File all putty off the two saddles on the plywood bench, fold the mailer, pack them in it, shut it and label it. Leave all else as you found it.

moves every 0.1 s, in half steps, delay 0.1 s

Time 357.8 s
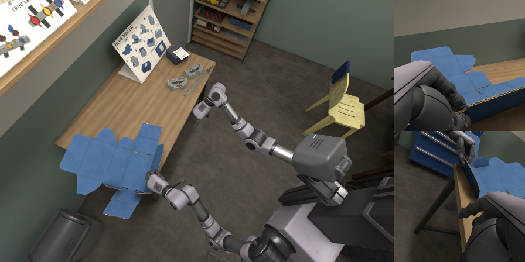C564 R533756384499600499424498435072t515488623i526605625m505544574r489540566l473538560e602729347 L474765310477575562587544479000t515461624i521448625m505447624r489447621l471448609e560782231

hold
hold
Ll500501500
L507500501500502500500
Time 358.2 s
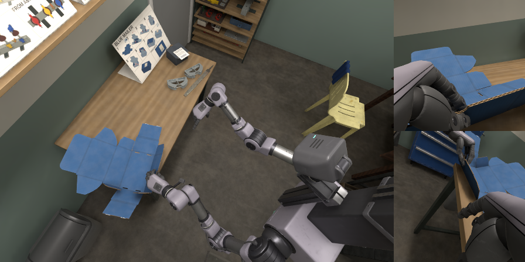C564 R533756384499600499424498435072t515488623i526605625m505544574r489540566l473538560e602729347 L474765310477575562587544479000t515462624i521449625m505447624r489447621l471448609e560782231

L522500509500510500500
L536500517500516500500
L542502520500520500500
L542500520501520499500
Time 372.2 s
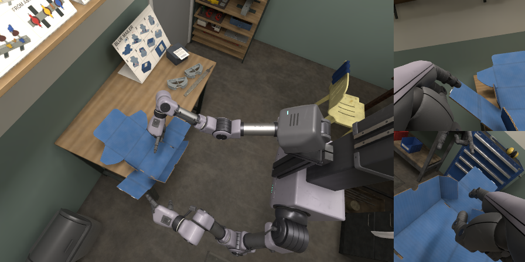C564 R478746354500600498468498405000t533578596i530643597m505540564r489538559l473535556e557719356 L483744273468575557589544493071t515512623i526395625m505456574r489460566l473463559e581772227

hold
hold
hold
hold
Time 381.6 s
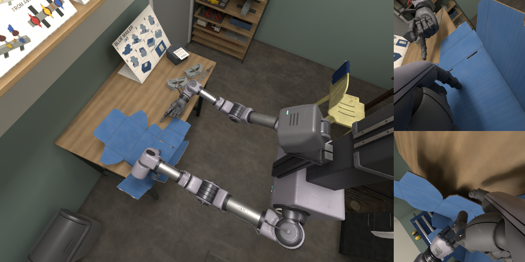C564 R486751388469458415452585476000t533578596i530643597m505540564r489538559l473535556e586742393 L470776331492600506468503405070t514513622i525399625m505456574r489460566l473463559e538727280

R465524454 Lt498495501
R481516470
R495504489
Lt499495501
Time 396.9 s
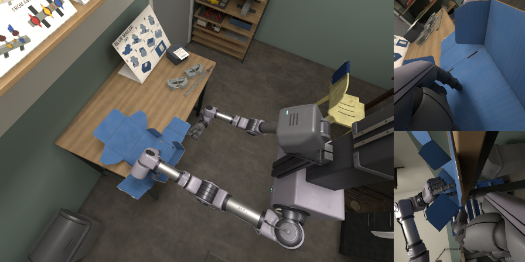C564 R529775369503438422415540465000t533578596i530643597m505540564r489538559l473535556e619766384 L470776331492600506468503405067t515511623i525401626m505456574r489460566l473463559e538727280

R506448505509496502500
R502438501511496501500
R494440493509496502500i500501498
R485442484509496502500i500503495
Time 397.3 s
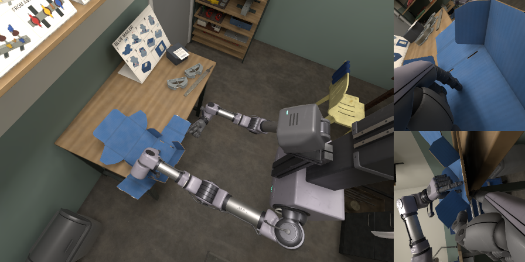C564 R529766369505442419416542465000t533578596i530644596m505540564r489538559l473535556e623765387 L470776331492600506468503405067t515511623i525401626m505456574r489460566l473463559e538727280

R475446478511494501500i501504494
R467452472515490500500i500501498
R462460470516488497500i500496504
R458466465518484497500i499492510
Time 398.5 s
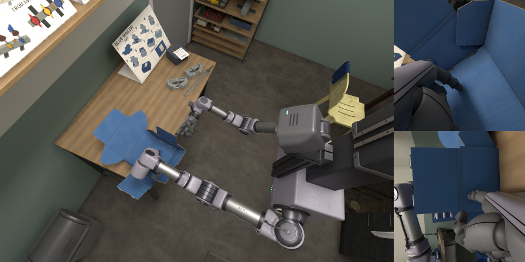C564 R517750360516459410423551462000t533578596i530642598m505540564r489538559l473535556e608762385 L470776331492600506468503405067t515511623i525401626m505456574r489460566l473463559e538727280

R542500563i500501498
R542498563i500497504
R538498557i499496506
R525500534i500497505
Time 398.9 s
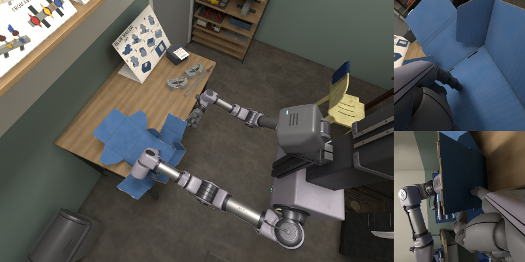C564 R526749374515457411422550463000t533578596i531647592m505540564r489538559l473535556e616758395 L469776331492600506468503405067t515511623i525401626m505456574r489460566l473463559e538727280

R509500510
hold
Ri500500499
hold
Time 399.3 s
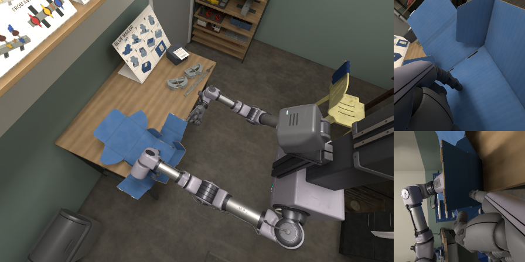C564 R529749378515457411422550462000t533578596i530644597m505540564r489538559l473535556e618756399 L469776331492600506468503405067t515511623i525401626m505456574r489460566l473463559e538727280

Ri500502497
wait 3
Ri500503496
hold
hold
L507488496t499497501
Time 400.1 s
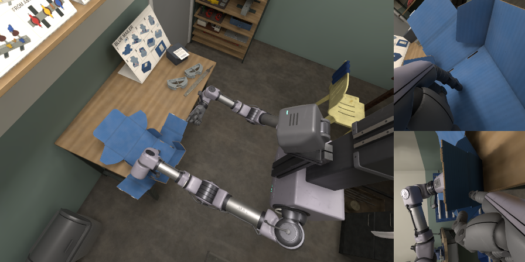C564 R529749378515457411422550462000t533578596i530644597m505540564r489538559l473535556e618756399 L469776331492600506468503405067t515511623i525401626m505456574r489460566l473463559e538727280

L507456496
L502430499t500501500i500497500
R498500501 L498422501t500503500i501489498
L498424501t500504499i501488497
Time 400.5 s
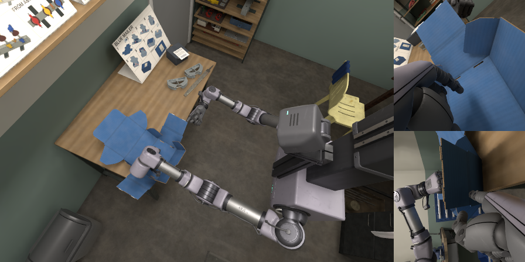C564 R529749378515457411422550462000t533578596i530644597m505540564r489538559l473535556e618756399 L471765330492600505468503405063t515509623i525405627m505456574r489460566l473463559e538727280

L500432500
L500458500
hold
L499500498
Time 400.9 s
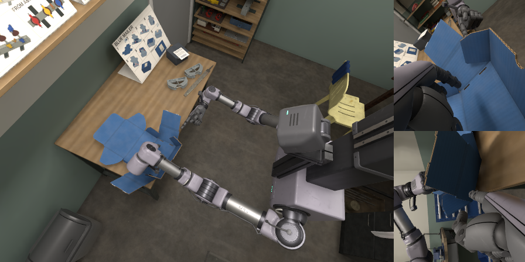C564 R529749378515457411422550462000t533578596i530644597m505540564r489538559l473535556e618756399 L470753330492600505468503405071t514513622i526396625m505456574r489460566l473463559e537723281

hold
hold
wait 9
Lt501503499i501495498m500499504r500500501
Lt501511495i502485492m500487524r500498515l500501506
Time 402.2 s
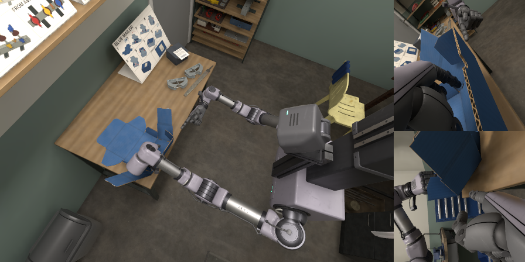C564 R529749378515457411422550462000t533578596i530644597m505540564r489538559l473535556e618756399 L470753330492600505468503405071t515512623i526395624m505456574r489460566l473463559e537723281

Lt500520489i502480487m500452539r498473541l499493529
Lt500521487i502481486m500427529r494429542l492457544
Lt500515489i502486487m500431508r493413518l483416518
Li501492492m500459494r495441497l484425495
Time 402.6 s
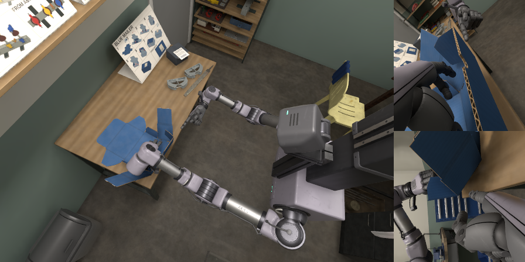C564 R529749378515457411422550462000t533578596i530644597m505540564r489538559l473535556e618756399 L470753330492600505468503405096t515533611i528374611m505399615r486414615l469440601e537723281

Lt500503497m500480492r497472488l491458480
Lm500490495r499490493l497489489
Lm500505506r501505506l501506506
Lm500506507r501506507l501505506
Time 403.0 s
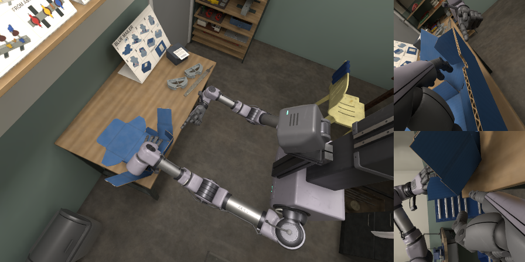C564 R529749378515457411422550462000t533578596i530644597m505540564r489538559l473535556e618756399 L470753330492600505468503405096t515537607i529368605m505368606r481369603l456378586e537723281

Lm500511507r502515508
Lm500512506r502516507l503512509
Lm500510506r501513506l503512509
Lm500517504r502516504l503512509
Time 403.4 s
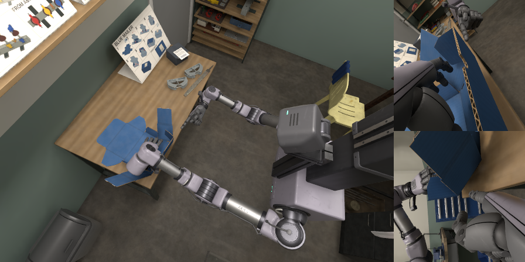C564 R529749378515457411422550462000t533578596i530644597m505540564r489538559l473535556e618756399 L470753330492600505468503405096t515538607i529368605m505382617r483387614l458390597e537723281

Lm500517503r502517503l503513507
Lm500517502r502517502l503514506
Lm500517500r501516501l503514506
Lm500516499r501516500l503514504
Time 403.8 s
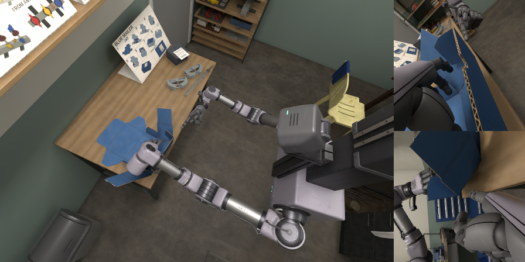C564 R529749378515457411422550462000t533578596i530644597m505540564r489538559l473535556e618756399 L470753330492600505468503405096t515538607i529368605m505402621r485407618l462407606e537723281

Lm500516498r501516498l503515503
Lm500515497r501516497l503515502
Lm500515496r501515496l503515501
Lm500514495r501515495l503515499
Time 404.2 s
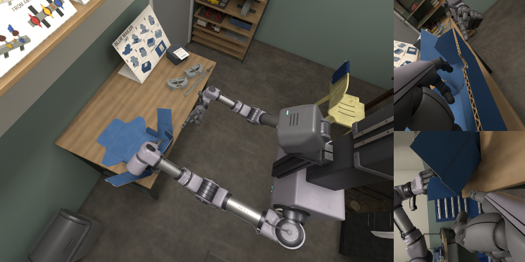C564 R529749378515457411422550462000t533578596i530644597m505540564r489538559l473535556e618756399 L470753330492600505468503405096t515538607i529368605m505423618r487428616l466425611e537723281

Rt500493508i500497503m500499504r500499501 Lm500514494r501514494l503515498
Rt497469525i498485515m500500522r501497514l501498506 Lm500513493r501513493l503514497
Rt490440530i497473522m500526553r500509545l501500528 Lm500512492r501512492l503514496
Rt487429520i497474519m500559555r497547561l496524550 Lm500511492r501512491l503513495
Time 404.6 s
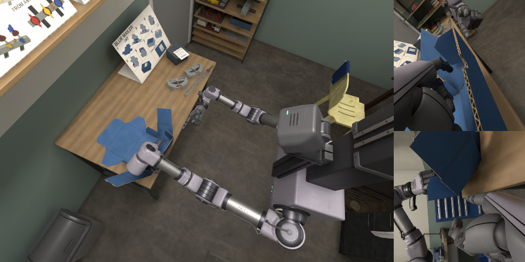C564 R529749378515457411422550462010t532561613i529634608m505538579r489534568l474533560e618756399 L470753330492600505468503405096t515538607i529368605m505441610r488446608l470444608e537723281

Rt486441504i498479512m500558535r495564546l489558543 Lm500510491r501511491l503513494
Rt490465497i499487506m500537509r496553518l487565517 Lm500510490r501510490l502512493
Rt495483496m500519500r498524500l492539499 Lm500509490r501509490l502512492
Rr499514498l497515495 Lm500508490r500508489l502511491
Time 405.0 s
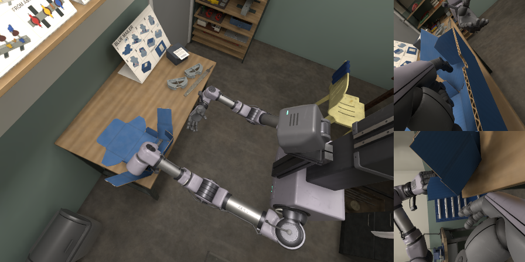C564 R529749378515457411422550462096t516492624i526607624m505598626r485596624l462592607e618756399 L470753330492600505468503405096t515538607i529368605m505455598r489460596l473461600e537723281

Rm500506499l499505498 Lm500507489r500507489l502510491
Rl499504498 Lm500506489r500506489l501507492
R504496499 L500496500m500505489r500505489l501504493
R523472493 L500472500m500504489r500504489l500502495
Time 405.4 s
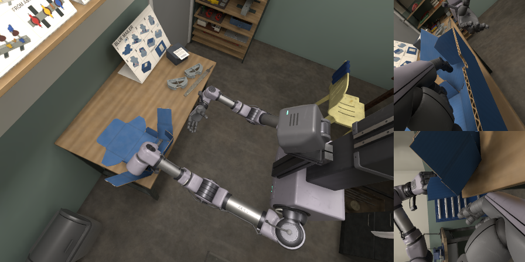C564 R529749378515457411422550462096t515488623i526606624m505606625r484606622l461601604e618756399 L470753330492600505468503405096t515538607i529368605m505464584r490469582l476473589e537723281

R544446487 L501444502m500503489r500502490l500502495
R554434486 L501432502m500500492r500500492l500501495
R552436486 L501436502m500499494r500499494l500501495
R531464491 L500464500m500497496r500498495l500500496
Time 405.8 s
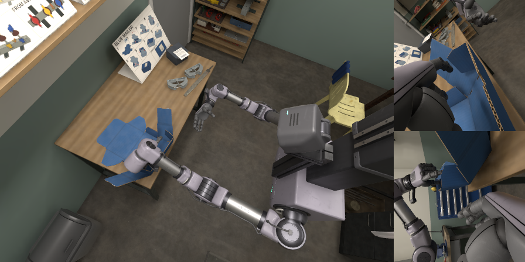C564 R538737375515457411422550463096t515488623i526606624m505606625r484606622l460602603e629754405 L470741330492600505468503405096t515538607i529368605m505466571r490472569l476475582e535719282

R509488495 L499488498m500497496r500497496l500500496
Lm500497497r500497496l500500496
R500500500 Lm500497497r500497497l500500496
Lm500497497r500497497l500500496
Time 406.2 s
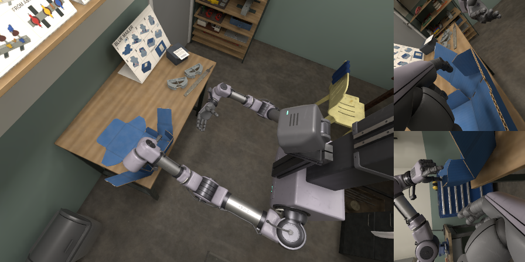C564 R541734374515457411422550462096t515488623i526606624m505606625r484606622l460602603e634751408 L470738330492600505468503405096t515538607i529368605m505462566r489468563l476475577e534717282

Lr500497497l500499496
L500500500r500496497l500499496
Ll500499496
Ll500499496 B500501500
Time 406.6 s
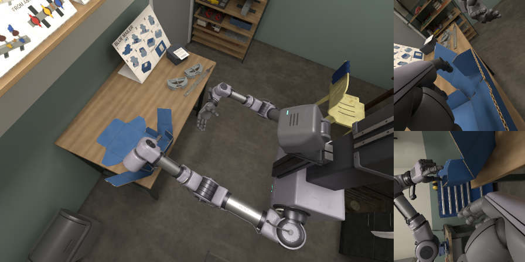C564 R541734374515457411422550462096t515488623i526606624m505606625r484606622l460602603e634751408 L470738330492600505468503405096t515538607i529368605m505460564r489464559l476474571e534717282

Ll500499496
Ll500499496 B499502501
Ll500498496
Ll500498496 B499502501
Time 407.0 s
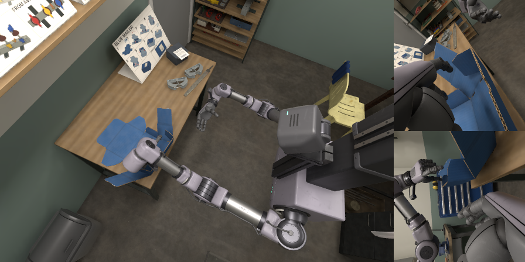C564 R541734374516457411422550462096t515488623i526606624m505606625r484606622l460602603e634751407 L470738329492600505468503405096t515538607i529368605m505460564r489463559l475473566e534717281

Ll500498497 B499503501
Ll499498497 B499503501
Ll499498497 B499503501
Ll499498497 B499503501
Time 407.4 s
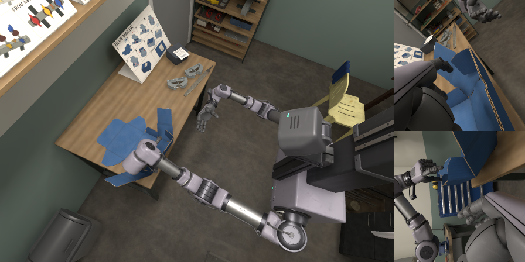C564 R541734372516457411422550462096t515488623i526606624m505606625r484606622l460602603e634751406 L470738328492600505469503405096t515538607i529368605m505460564r489463559l475470561e534717280

Ll499498497 B499504501
Ll499498497 B499504501
Ll499497497 B498504501
Ll499497497 B498504501
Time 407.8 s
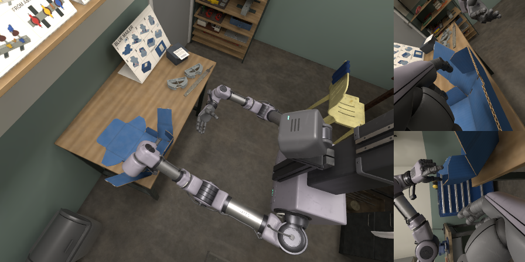C564 R540734370516457411422550462096t515488623i526606624m505606625r484606622l460602603e633751405 L470738325492600505469503405096t515538607i529368605m505460564r489463559l474467557e534717278

Ll499497498 B498505501
B499505502
B499505502
B498505501
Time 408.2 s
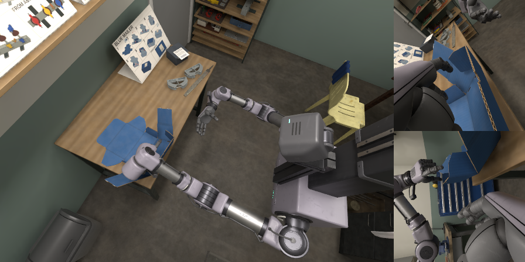C564 R540734367516457411423550461096t515488623i526606624m505606625r484606622l460602603e633751402 L470738322492600505469503405096t515538607i529368605m505460564r489463559l473464555e535717275

B498505501
B498505502
B498505502
B498505501
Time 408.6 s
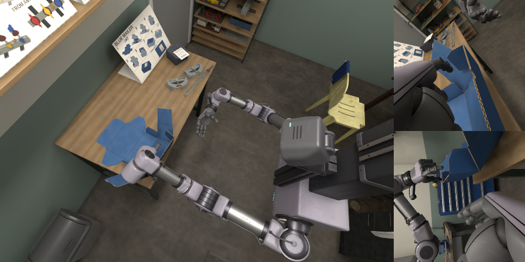C564 R540734365517457411423550461096t515488623i526606624m505606625r484606622l460602603e633751400 L470738319492600505470503405096t515538607i529368605m505460564r489463559l473464555e535717273

B499505501
B499505502
B498505502
B498505501
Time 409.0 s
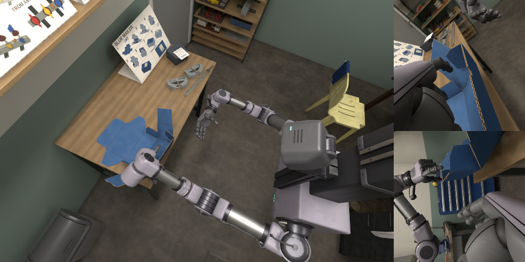C564 R540734362517457411423550461096t515488623i526606624m505606625r484606622l460602603e632751398 L470738316492600505470503405096t515538607i529368605m505460564r489463559l473464555e535717270

B498504501
B498504501
B499504501
B499504501
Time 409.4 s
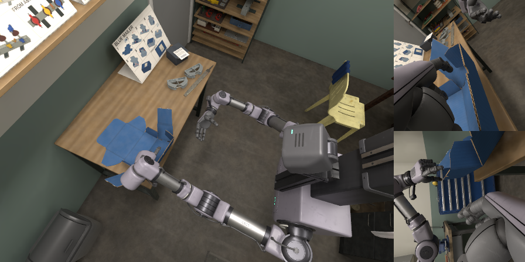C564 R540734360518457411423550460096t515488623i526606624m505606625r484606622l460602603e632751396 L470738314492600505470503404096t515538607i529368605m505460564r489463559l473464555e535717267

B499504502
B498504502
B498504501
B499503500
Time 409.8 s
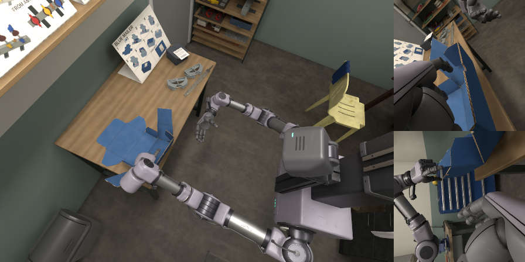C564 R539734357518457412423550460096t515488623i526606624m505606625r484606622l460602603e631751394 L470738311492600505471503404096t515538607i529368605m505460564r489463559l473464555e535717265

B499503501
hold
B500502501
B500502500
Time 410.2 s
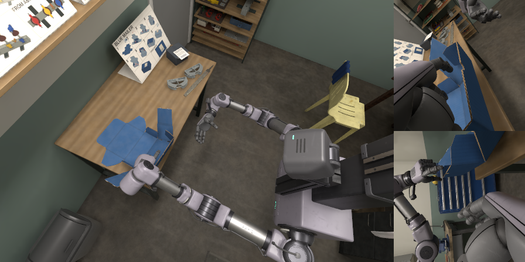C564 R539734356518457412423550460096t515488623i526606624m505606625r484606622l460602603e631751392 L470738309492600505471503404096t515538607i529368605m505460564r489463559l473464555e536717263

hold
B499501500
hold
hold
